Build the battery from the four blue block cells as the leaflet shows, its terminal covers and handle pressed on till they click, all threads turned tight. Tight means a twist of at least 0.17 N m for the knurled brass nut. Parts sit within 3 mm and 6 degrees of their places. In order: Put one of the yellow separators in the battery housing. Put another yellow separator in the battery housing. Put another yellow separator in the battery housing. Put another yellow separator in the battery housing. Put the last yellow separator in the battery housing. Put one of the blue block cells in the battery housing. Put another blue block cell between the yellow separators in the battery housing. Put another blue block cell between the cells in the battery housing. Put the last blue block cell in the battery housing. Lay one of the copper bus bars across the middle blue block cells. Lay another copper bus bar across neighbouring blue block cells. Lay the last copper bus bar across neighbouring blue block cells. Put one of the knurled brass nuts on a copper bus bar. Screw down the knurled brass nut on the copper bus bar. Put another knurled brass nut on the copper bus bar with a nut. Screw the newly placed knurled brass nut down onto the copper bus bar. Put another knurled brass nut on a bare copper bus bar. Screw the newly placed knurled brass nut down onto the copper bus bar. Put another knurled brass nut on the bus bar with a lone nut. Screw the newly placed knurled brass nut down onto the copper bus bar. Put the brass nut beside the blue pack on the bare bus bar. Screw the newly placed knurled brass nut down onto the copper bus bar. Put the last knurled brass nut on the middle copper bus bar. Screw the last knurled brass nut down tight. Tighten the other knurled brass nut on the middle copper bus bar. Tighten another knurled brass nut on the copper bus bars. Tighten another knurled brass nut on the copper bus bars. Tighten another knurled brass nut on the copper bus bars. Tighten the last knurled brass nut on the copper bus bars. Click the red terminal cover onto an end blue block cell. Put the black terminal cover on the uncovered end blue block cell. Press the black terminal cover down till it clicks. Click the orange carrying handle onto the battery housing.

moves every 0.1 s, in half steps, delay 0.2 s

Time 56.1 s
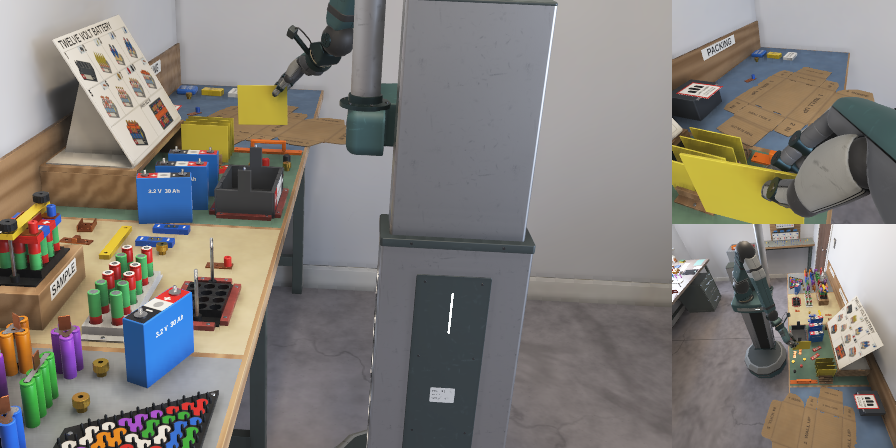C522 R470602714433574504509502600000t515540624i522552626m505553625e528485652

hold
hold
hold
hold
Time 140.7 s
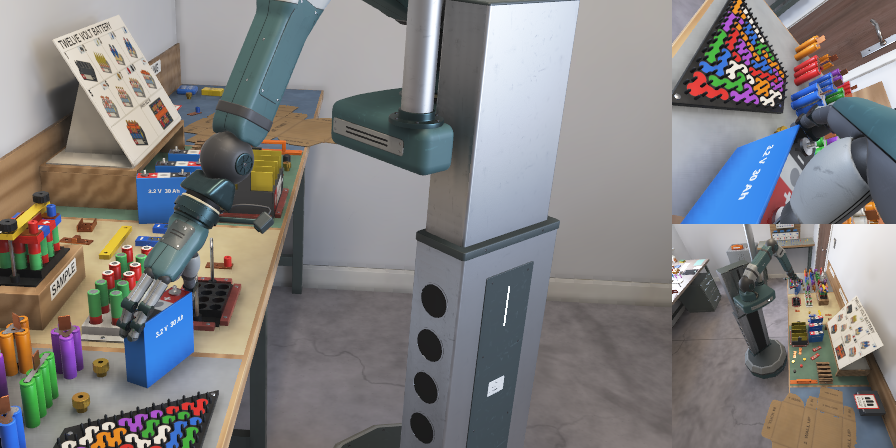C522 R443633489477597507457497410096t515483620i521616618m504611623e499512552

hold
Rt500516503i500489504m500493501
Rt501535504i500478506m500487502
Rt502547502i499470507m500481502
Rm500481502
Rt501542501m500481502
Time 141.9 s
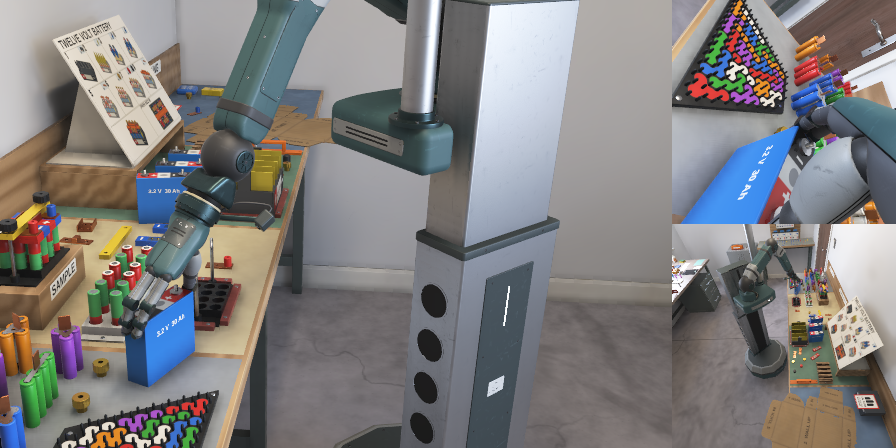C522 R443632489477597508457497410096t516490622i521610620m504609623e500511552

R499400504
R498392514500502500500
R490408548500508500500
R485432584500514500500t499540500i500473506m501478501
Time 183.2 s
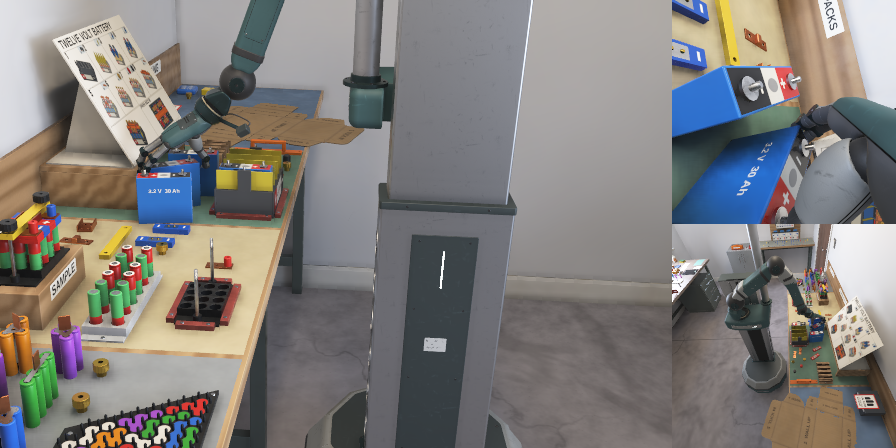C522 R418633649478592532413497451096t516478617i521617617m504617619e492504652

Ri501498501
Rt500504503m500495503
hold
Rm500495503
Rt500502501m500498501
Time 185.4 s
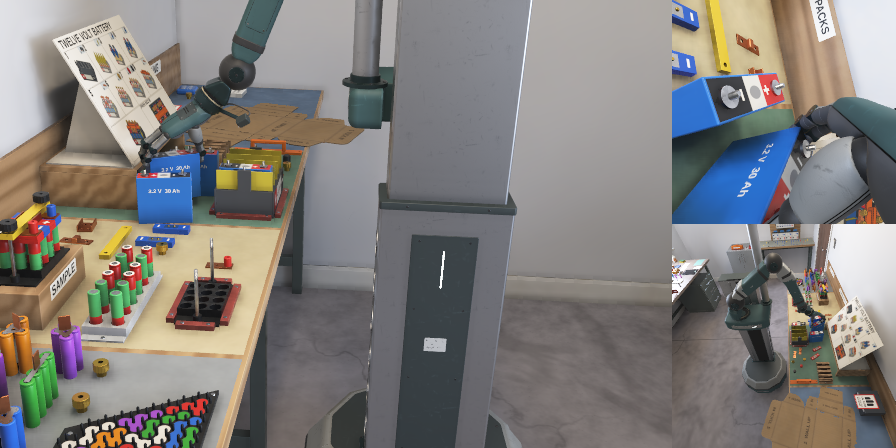C522 R418627649479592532413497451096t517491623i521611619m505610623e495500652

R513396534500506500500
R525420567500514500500
R536448594500520500500
R548470607500522500500t498541500i500473507m500480502
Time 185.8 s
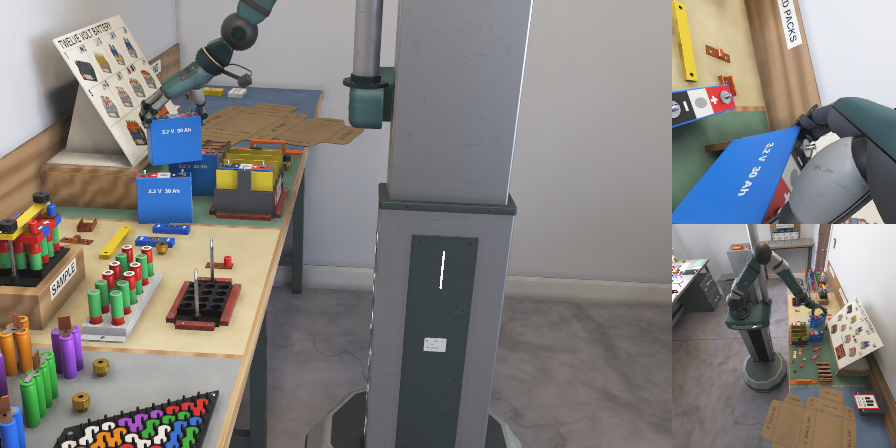C522 R420607651479592532412497452096t517491623i521612619m505611623e507487654

R556484613500524500500
R562490612501524501500
R568494609501526501500
R572496605500526500500t497539499m499477502
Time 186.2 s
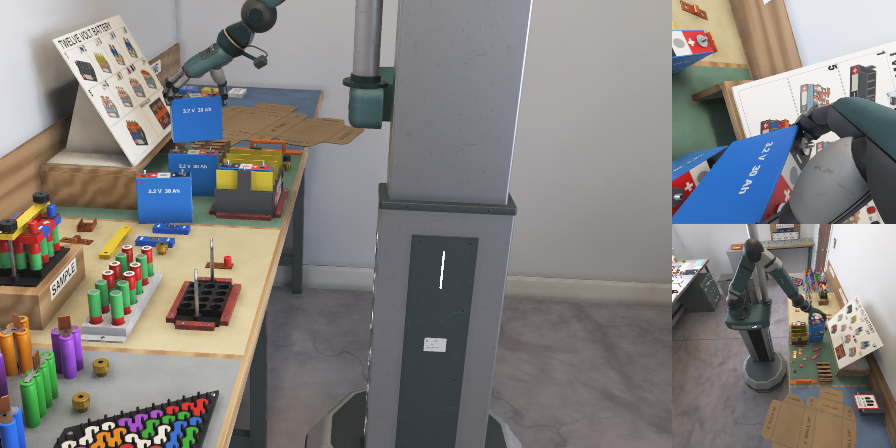C522 R430600674485592535405497468096t517493624i521613619m505613622e516481661

R579496603500526500500
R584496597503526500500
R582498588503524500500
R575496572500522500500
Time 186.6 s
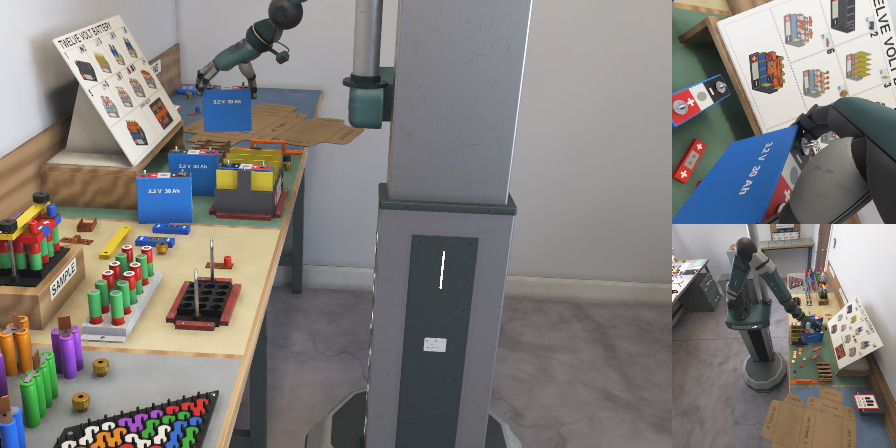C522 R445600695492592537401497486096t516494624i521614618m505613622e523477668

R563498556500518500500
R547496541500514500500
R526496525
hold
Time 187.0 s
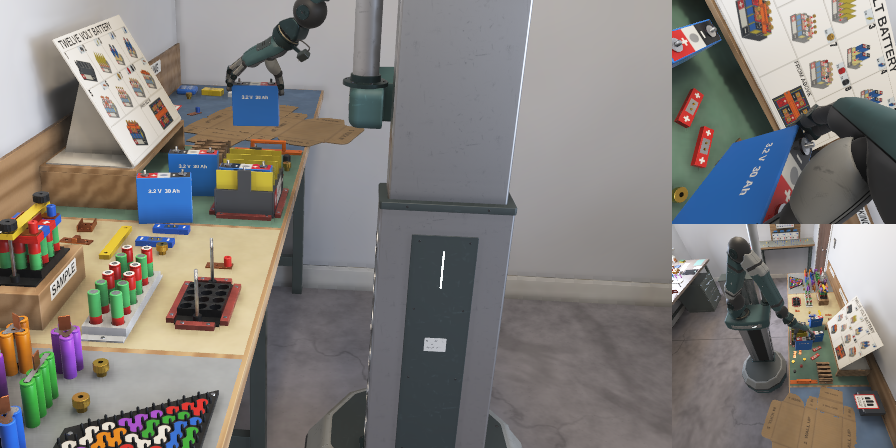C522 R460600708497592538400497501096t516494624i521614618m505613622e530475672

R503496503
R501496501501500501500
hold
Rt498538500i500470507m499476502
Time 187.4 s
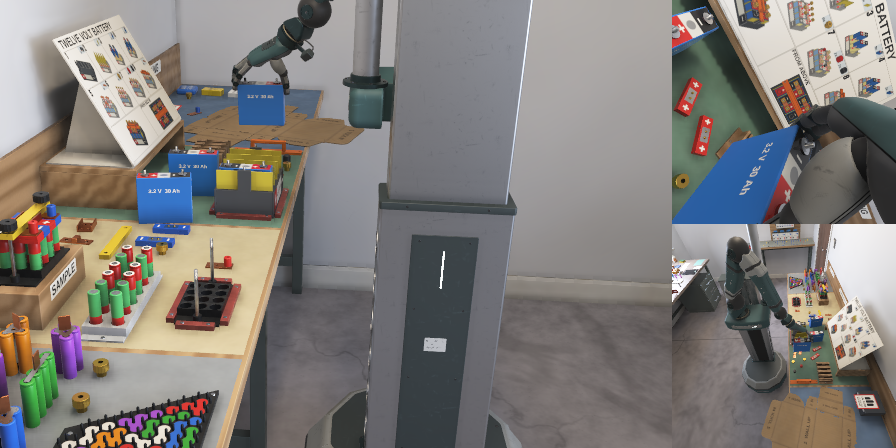C522 R462600710498592538400497503096t516494624i521614618m505613622e531475672

B499500500
B492500500
B478500500
B462500500
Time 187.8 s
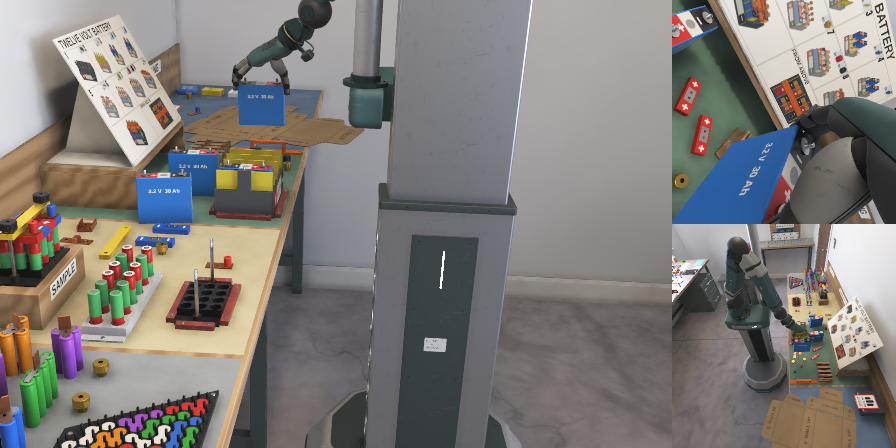C522 R462600710498592538400497503096t516493624i521614618m505613622e531475673

B450500500
B443500500
B442500499
B445500499
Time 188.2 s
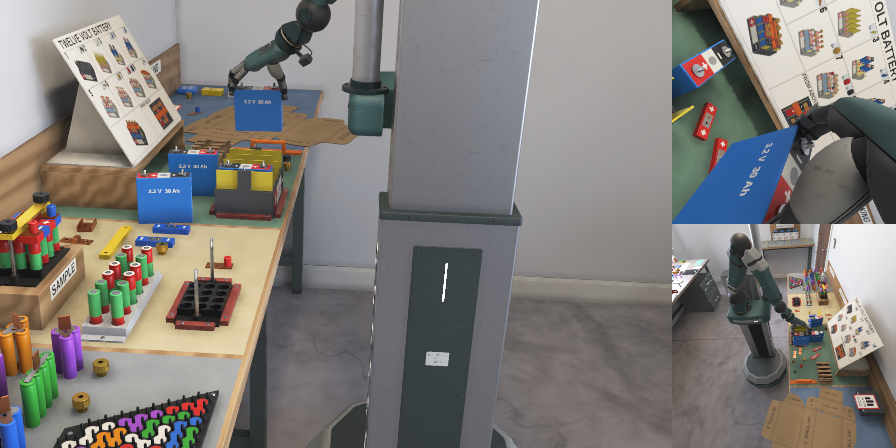C522 R461600693498592539400497503096t515493623i521614618m505613622e530475659

B453500499
B465500500
B480500500
hold
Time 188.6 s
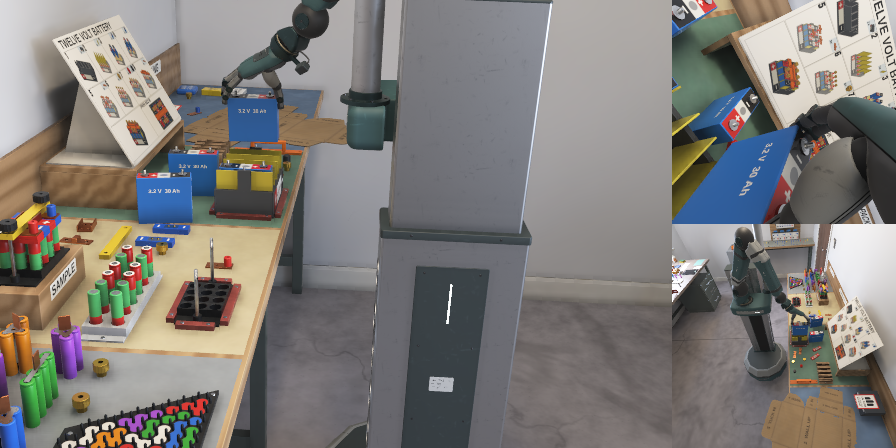C522 R460600672498592539400497503096t515493623i521614618m505613622e529475636

hold
Rt499537500m499476502
hold
R501494496
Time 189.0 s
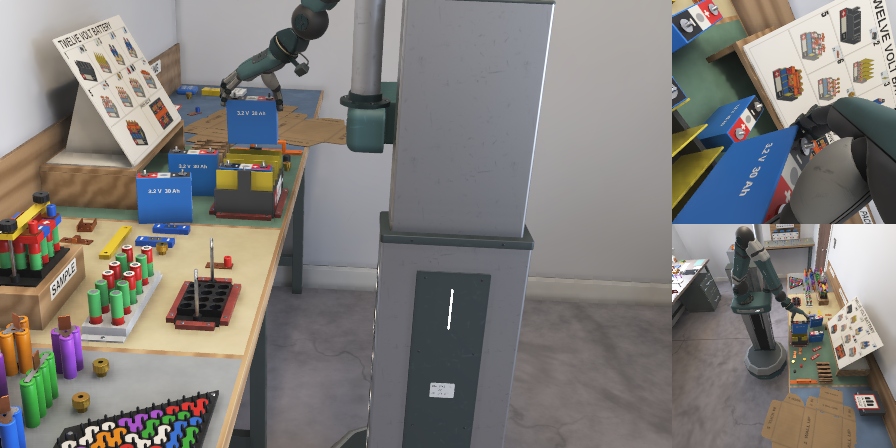C522 R460600669498592539400497503096t515493623i521614618m505613622e529475631

hold
hold
R501494487499500501500
R500492473496500502500
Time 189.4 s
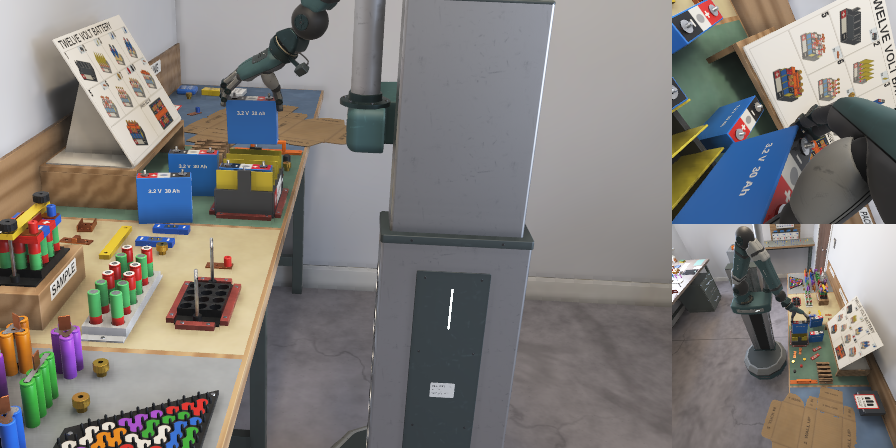C522 R460600669498592539400497503096t515493623i521614618m505613622e529475631

R502492469493502502500
R502492472494502503500
R502494480
R501496490499500501500
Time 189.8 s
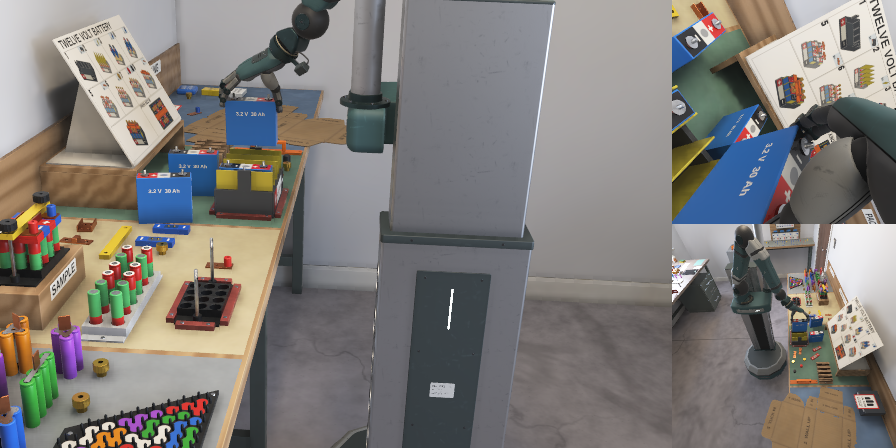C522 R460600664497594535400496504096t516493623i521614618m505613622e529474629

hold
R500494500
R500496500
R501508499
R503520497
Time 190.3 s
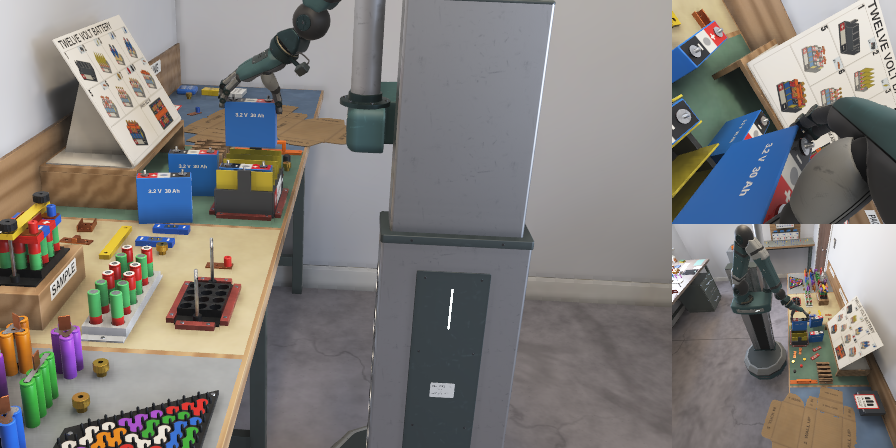C522 R460600662496594534400495504096t515493623i521614618m505613622e530474629

R500524497t500536500i499470506m499475502
R501518499500500503500
R501508499
hold
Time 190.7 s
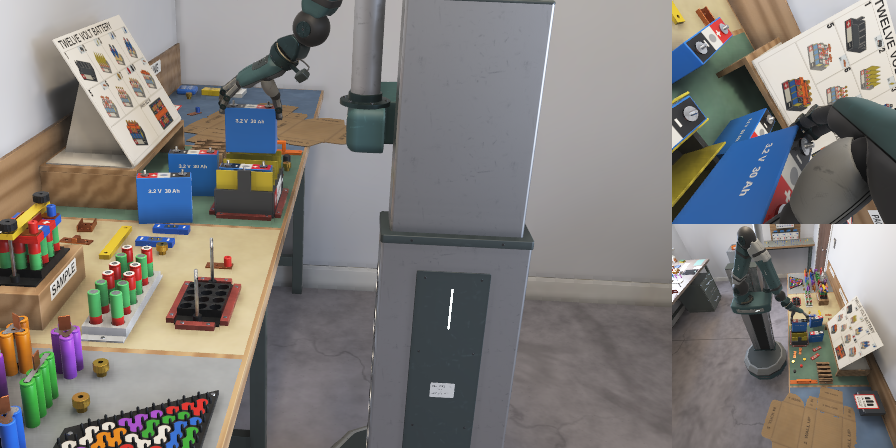C522 R460604662496594534400495504096t516493623i521614618m505613622e526476630

R501494499500500500500
hold
hold
R501496501
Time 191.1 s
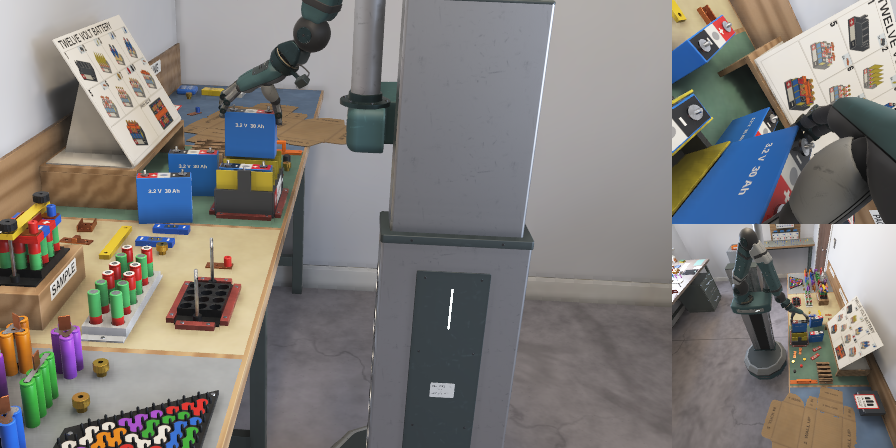C522 R460606662496594534400494504096t517493623i521613618m505612623e525477631

R501498501503498500500
hold
Rt497536500
R501500501
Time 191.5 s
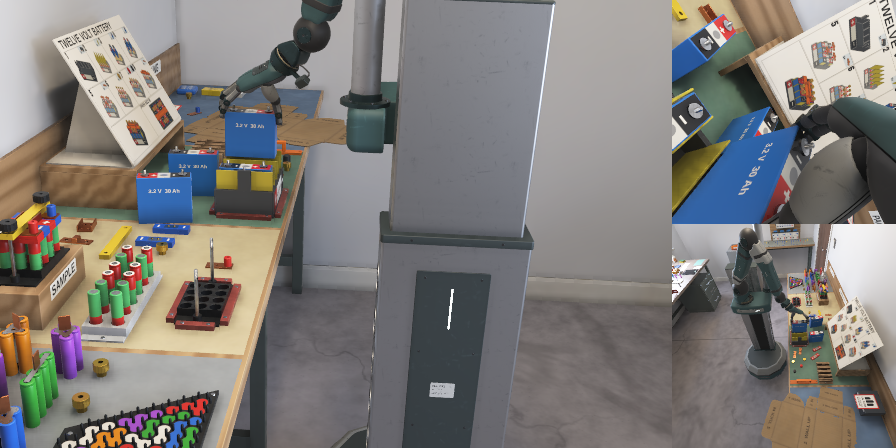C522 R460606662496594535400494503096t517493623i521613618m505612623e524477631

R501504501
R501508499
R501506499
R501502499
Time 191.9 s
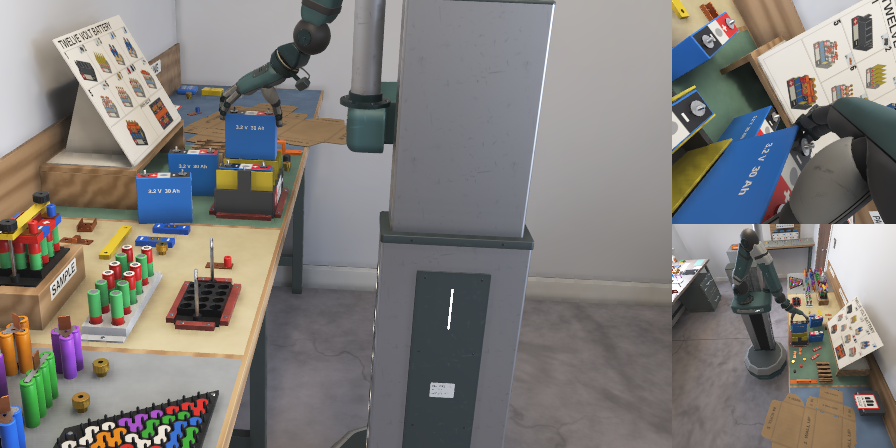C522 R460607663496594535400494503096t517493623i521613618m505612623e523477632

Rt496536500i501470506m499475502
hold
hold
R501512499
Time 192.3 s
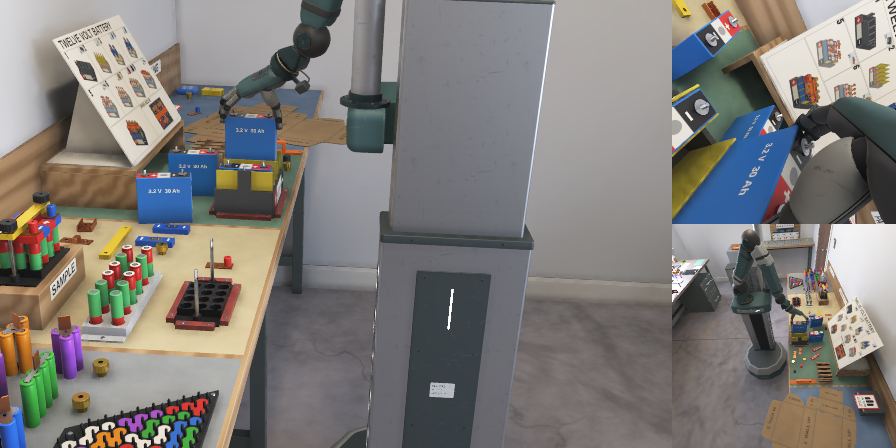C522 R460608663496594535400494503096t516493623i521613618m505612623e522478632

R501526499
R500532500
R500528500500500500500
R503528500
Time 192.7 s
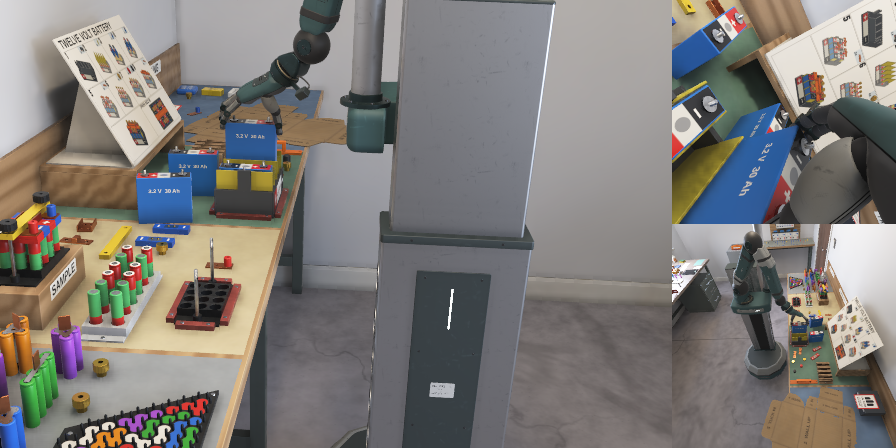C522 R460613662496594535400494503096t516493623i522613618m505612623e519480634

R503528500
R503538500
R501548499
R501546499
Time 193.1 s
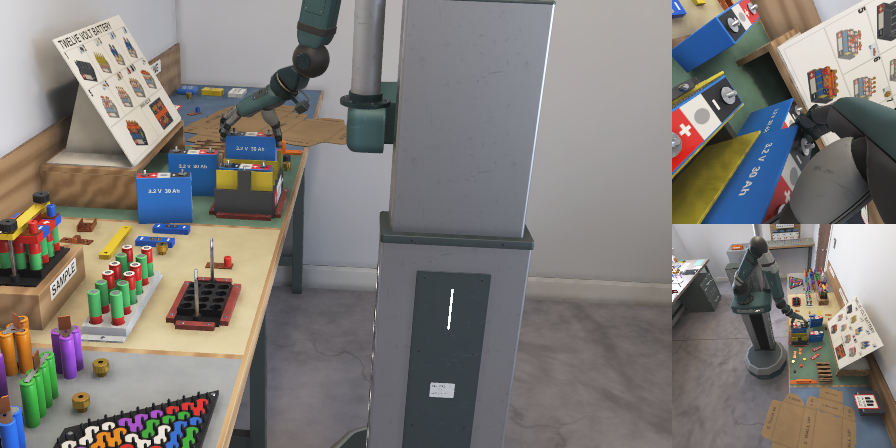C522 R460620663496594535400495503096t516493623i522613618m505612623e513485637

R500536500
R501524499
R501514499
R501506499t497535500m499474502
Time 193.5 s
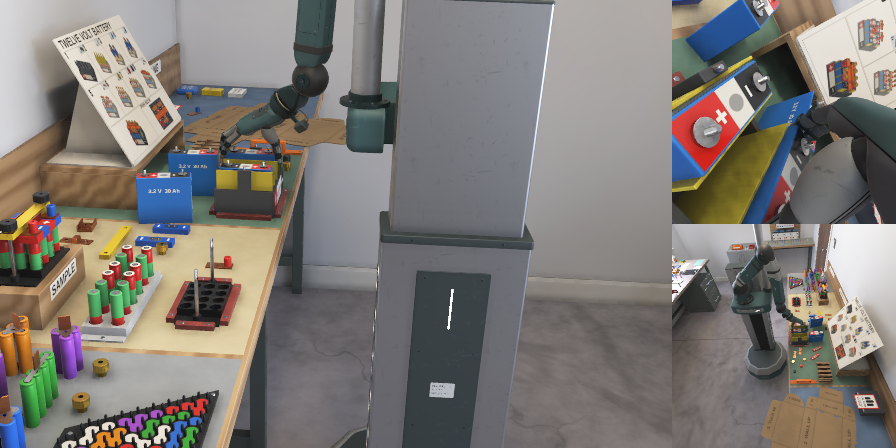C522 R460630663496594535400495503096t516493623i522613618m505612623e505493640

hold
hold
R500496500
hold
hold
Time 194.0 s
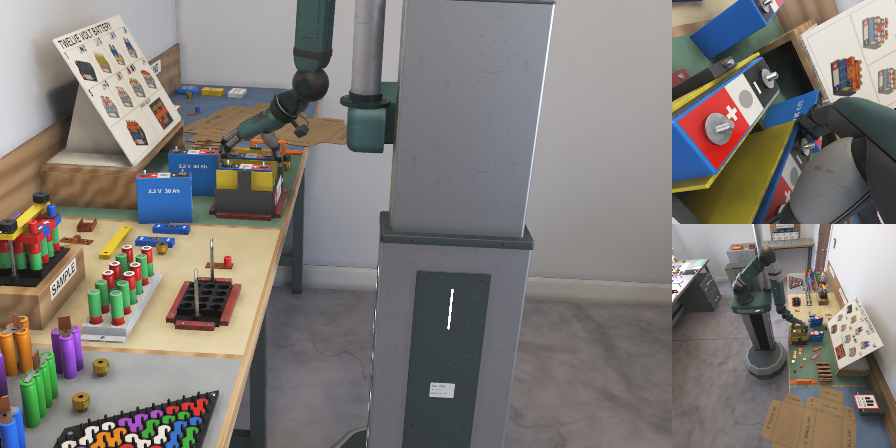C522 R460631662496594535400494503096t516493623i521613618m505612623e503495641

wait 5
R500500500t498525502i500479506m499481503
Rt499507501i500494502m500495501
Rt500499500i500501499m500501499
Rt500497500i500503498m500503498
Rt500495499i500504497m500504496
Rt500486494i500513490m500511491
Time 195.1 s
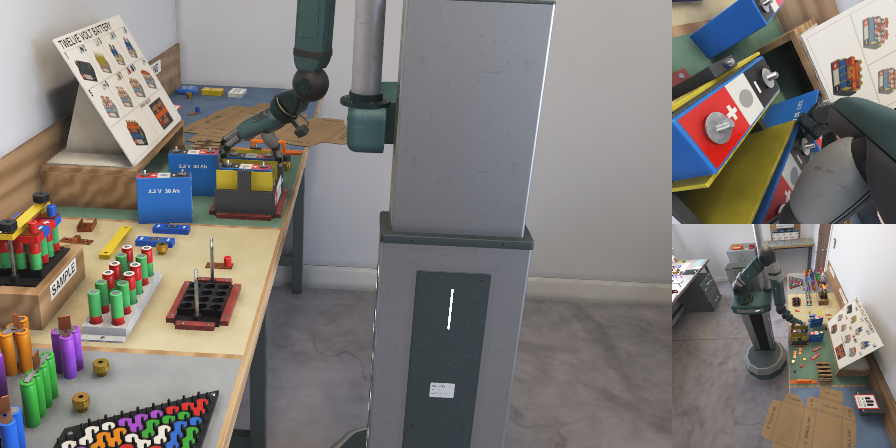C522 R460631663496594535400494503096t516490623i521616617m505614622e503495641

Rt499484489i500513490m499507494
Rt498489492i500506496m499500499
Rt498498497i500497503m499496503
Rt500503502i500492507
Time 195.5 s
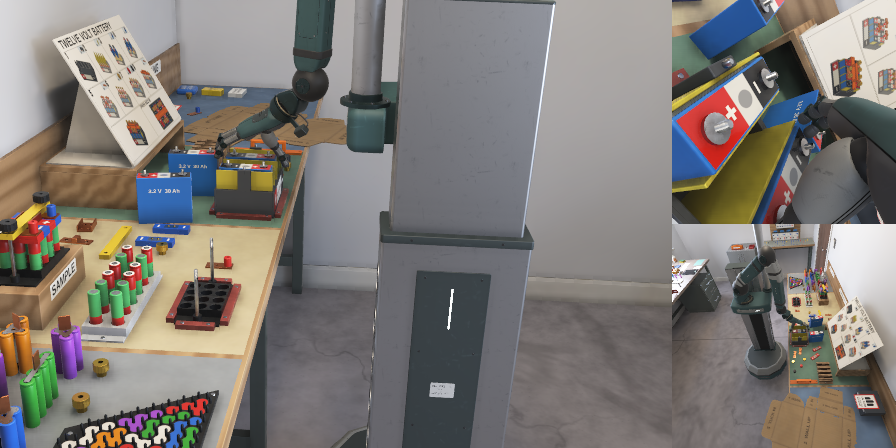C522 R460631663496594535400494503096t515474616i521628608m504623615e503495641

Rt501502502i500491508
Rt501501501
Rt501501500
R501496499t500498499i500498501
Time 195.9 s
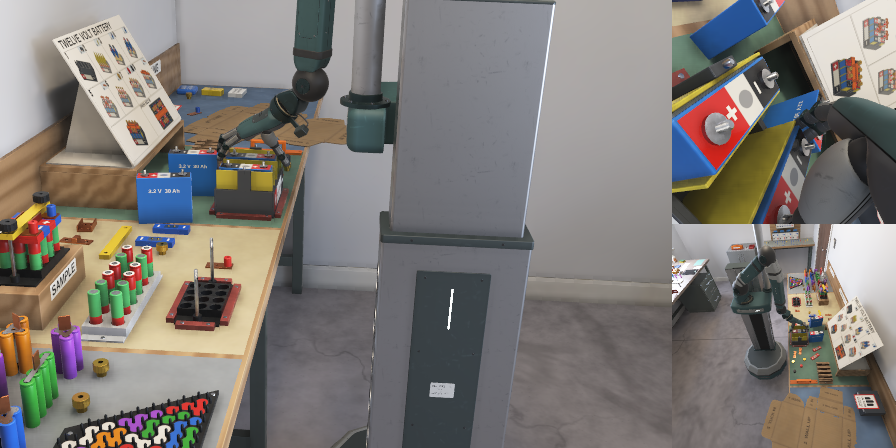C522 R460631663496594535400494503096t515475616i521620615m504619618e503495641

R503482500t500499499i500500499
R500464500m500501499
R490442493499498499500
R474432484496496499500
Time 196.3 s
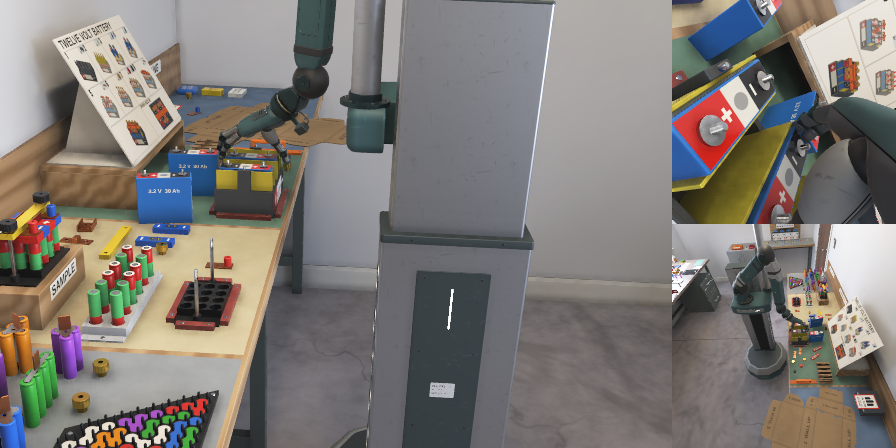C522 R460629662496594535400494503096t515474615i521618617m504619618e504494641

R448448462493494499500
R422472443489490500500
R407488427489488500500
R409494418487488499500
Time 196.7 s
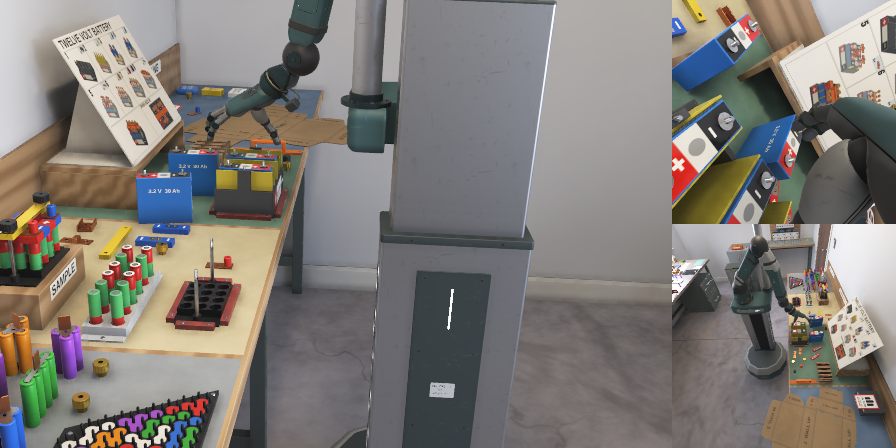C522 R454618659496594532400495501096t515475615i521618616m504620617e512485634

R418494412487490499500
R423496407487490499500
R426498404489490500500
R431498403490490499500
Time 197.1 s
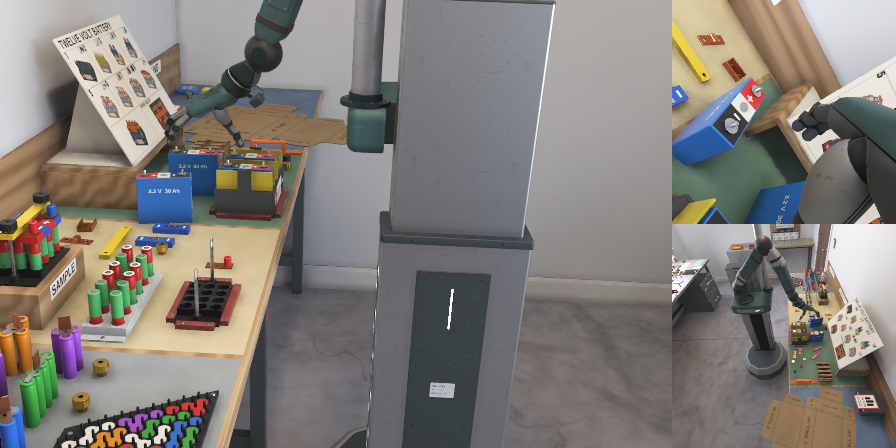C522 R434616640494597523400496492096t515475615i521619616m504620617e507487627

R446496411491492497500
R459496424493492499500
R471498443494494500500
R480498460
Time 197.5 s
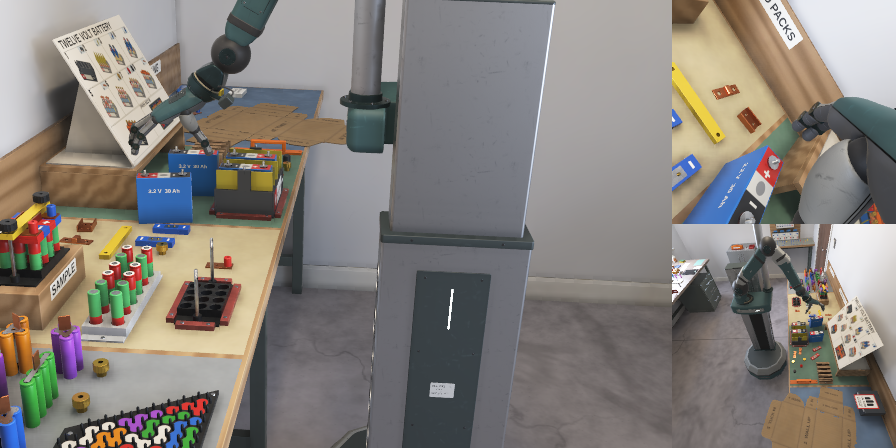C522 R422616624495598516401497487096t515475615i521619616m504620617e501491619

R491500478497498500500
R498500490
hold
hold
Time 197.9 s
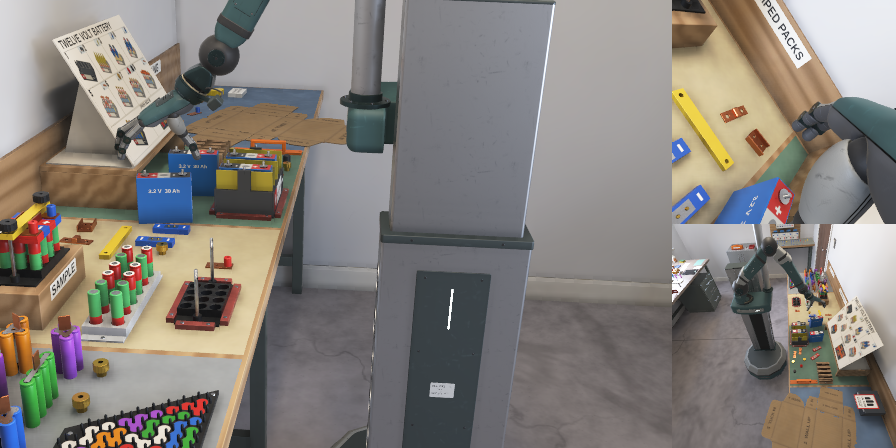C522 R417616615495599514401497484096t515475615i521619616m504620617e500492615

B501500500
B509500500
B523500500
B533500500
B532500500
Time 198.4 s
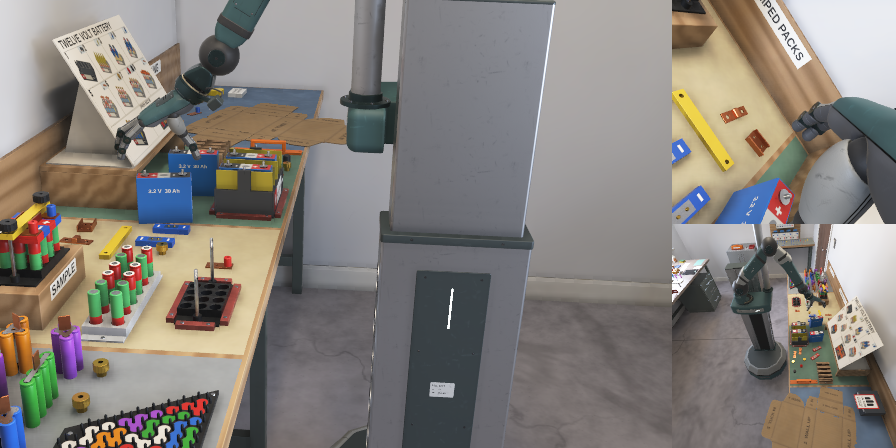C522 R417616615494599514401497484096t515475615i521619616m504620617e500492616

B520500500
hold
hold
hold
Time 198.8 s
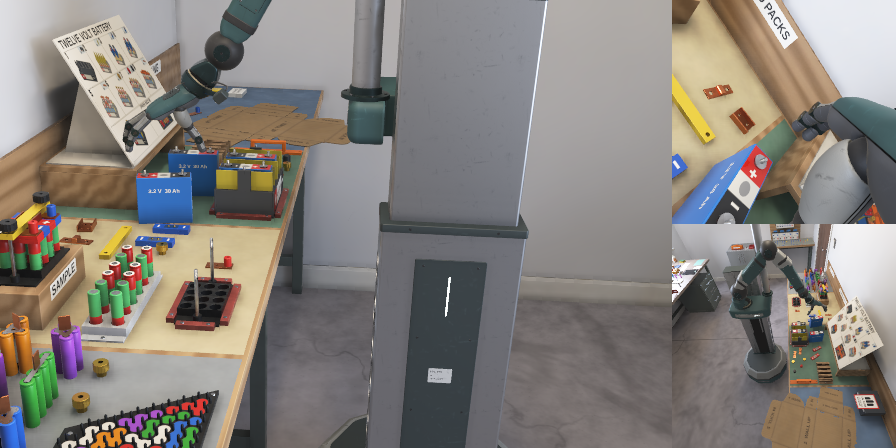C522 R418616628494599513401497484096t515475615i521619616m504620617e500492628

hold
hold
hold
R500514500
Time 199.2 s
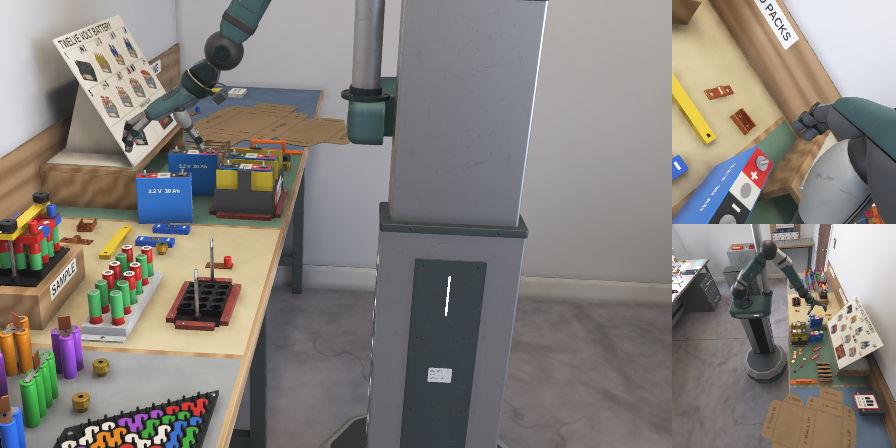C522 R418616628494599514401497484096t515475615i521619616m504620617e500492628

R499528501
R499538501
R500538500
R500524500
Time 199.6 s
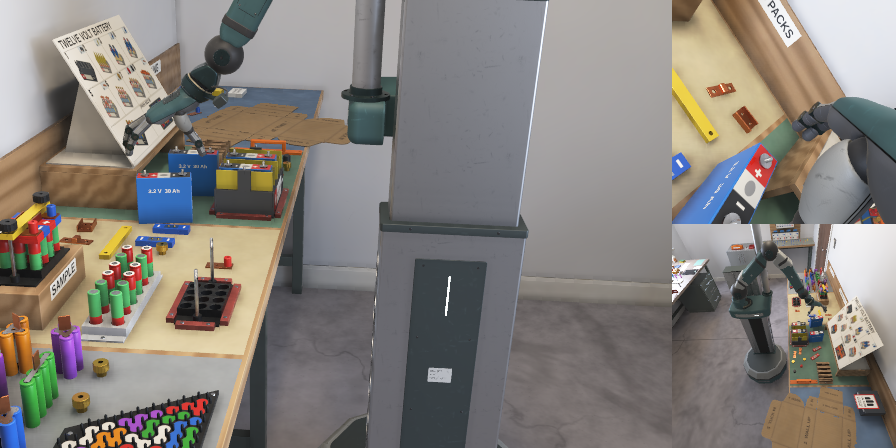C522 R418618628494599514401497484096t515475615i521619616m504620617e499494628

R500510500
hold
hold
R500512500
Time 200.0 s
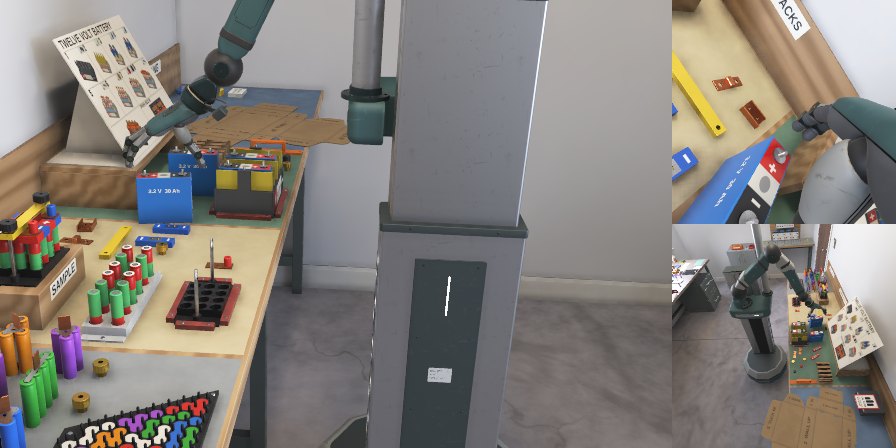C522 R418624628494599514401497484096t515475615i521619616m504620617e496497628

R501526501
R500532500
R500530500
R501530499
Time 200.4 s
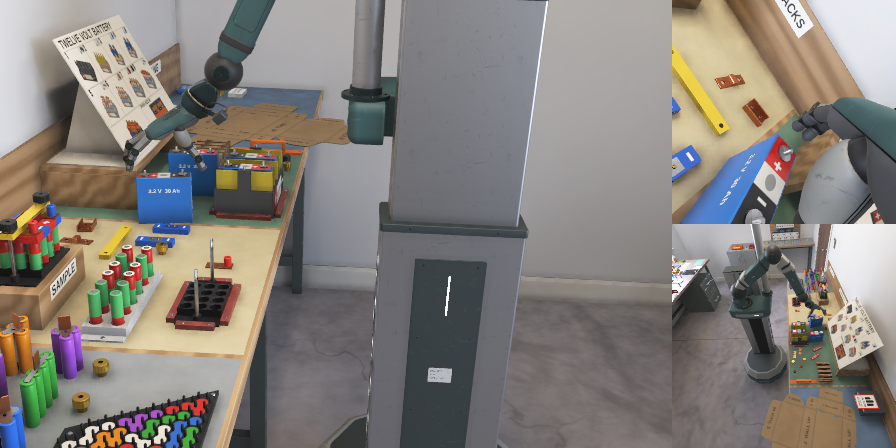C522 R418625628495599514401497484096t515475615i521619616m504620617e494499628

R501526499
R500516500
hold
R501500501
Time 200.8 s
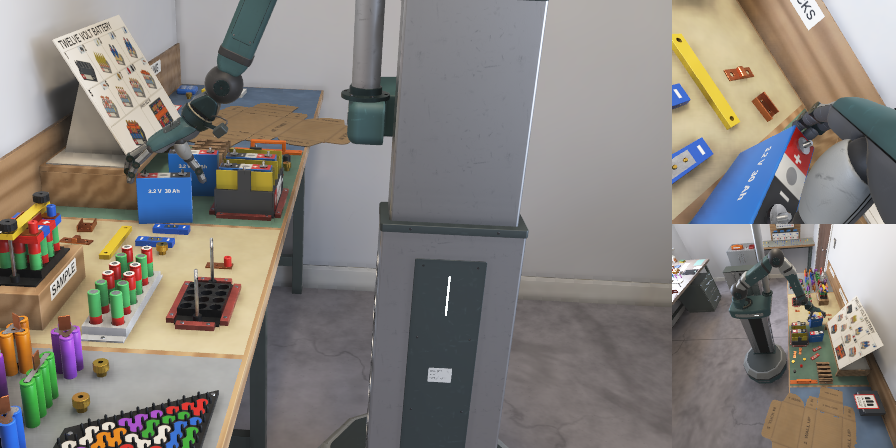C522 R418633628495599514401497484096t515475615i521619616m504620617e491504628

hold
Rt500502502i500497503m500495504
Rt500505503
Ri500495503m500495503
